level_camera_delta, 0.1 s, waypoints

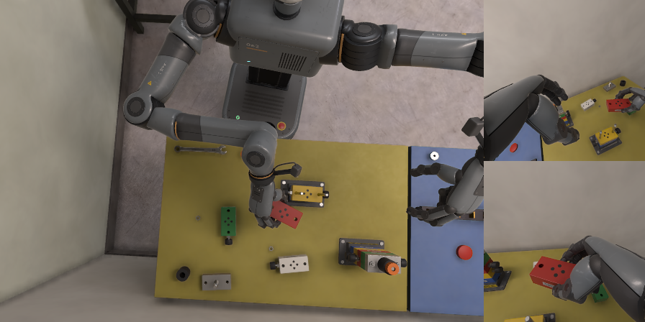R 102 892 -57, 51 82 -26, -45 0 -89, 43, tips 16 17 124, 26 76 125, 6 77 125, -14 43 56. L 355 652 -4, -38 93 2, 6 0 100, 60, tips 17 -8 124, 27 -85 125, 6 -85 125, -13 -40 67. Base. Camera 1126, 0 100 9, 100 0 0

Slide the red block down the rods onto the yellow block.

R537497514499482499486t505539487i498479495m500479493r500499500 L499499500500500500499t500500500i500500500m500500500r500500501 B500500500
